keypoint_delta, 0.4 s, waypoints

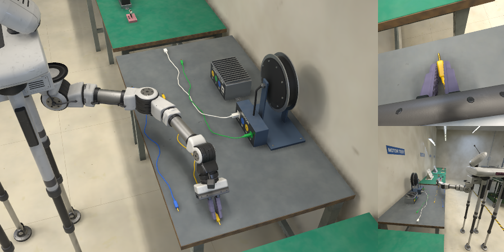R 87 1204 823, 20 77 -61, -95 -1 -31, 12. Base. Camera 1222, -1 69 73, 100 1 0

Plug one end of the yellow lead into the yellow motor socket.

R499490502492499498514499504 B500500500
